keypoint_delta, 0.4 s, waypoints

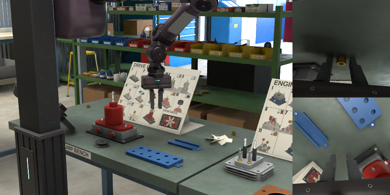R 36 412 1589, 0 100 0, -97 0 -23, 20. L -346 558 1784, 56 77 30, -48 0 88, 32. Base. Camera 574, 0 23 97, 100 1 0

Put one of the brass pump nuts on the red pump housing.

R500500500 L486456493502500496497500504 B500500500
